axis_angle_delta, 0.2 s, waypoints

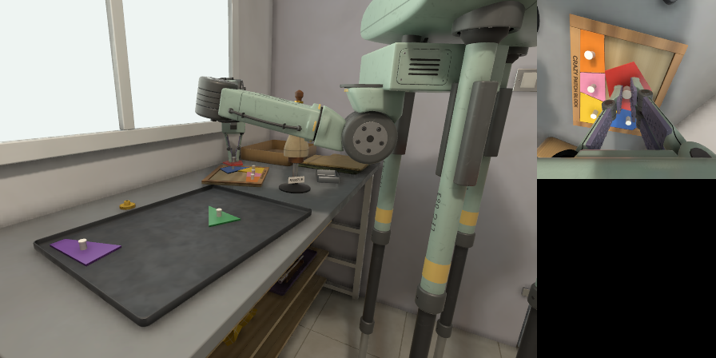R 569 -450 86, -1 1 -100, 99 11 0, 11. Base. Camera 443 665 319, -1 -96 -27, -100 0 2

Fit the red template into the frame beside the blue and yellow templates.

position: -1.2 -2.9 -1.4; rotation: -0.05 -0.05 -1.00 7.0; gripper: 0.0
base: 0.0 0.0 0.0
